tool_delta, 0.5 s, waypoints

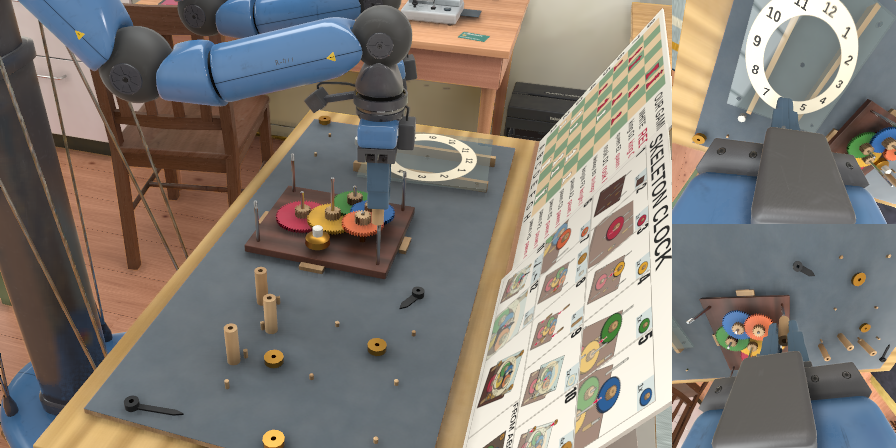R 58 543 872, 1 100 -5, -15 -5 -99, 15. L 107 595 1208, 17 98 -5, 2 -6 -100, 0. Base. Camera 685, 0 56 83, 100 0 0

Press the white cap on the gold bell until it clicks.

R501502504506498500485 L500500500 B500500500
